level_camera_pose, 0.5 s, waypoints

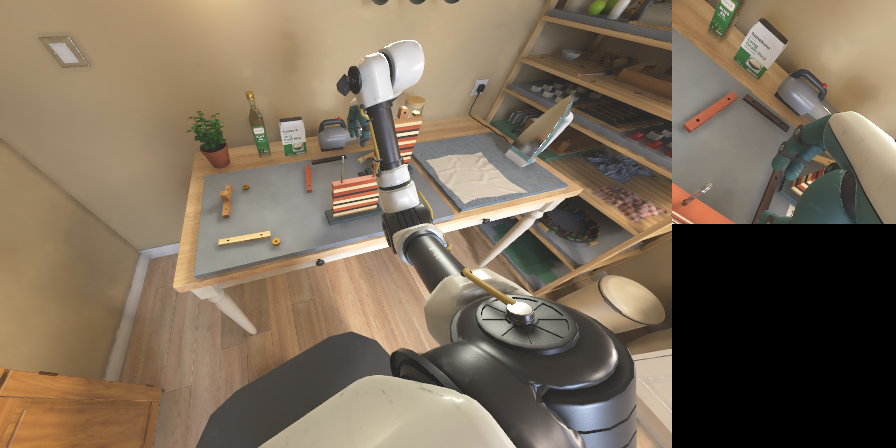R 70 332 586, 0 100 1, -34 -1 94, 35, tips 15 22 124, 24 72 125, 7 71 125, -10 40 66, -22 39 59. Base. Head -29 49. Camera 666, 1 78 63, 100 -2 0
R518583397500600501466499594035t500500500i500500500m500500500r500500500l500500500 B500500500 E500500

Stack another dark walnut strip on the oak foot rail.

Rm500499500 B498422552
